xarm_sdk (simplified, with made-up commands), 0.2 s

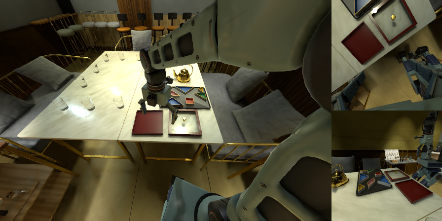R 285 325 255, 0 0 -100, 0 -100 0, 138. Base. Camera -7 165 677, 62 26 -74, 38 -92 0
arm.set_servo_cartesian([285.4, 324.9, 255.0, -180.0, 0.0, 0.0])
arm.set_gripper_position(850)
base.move(0.0, 0.0, 0.0)

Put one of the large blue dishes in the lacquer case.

pass
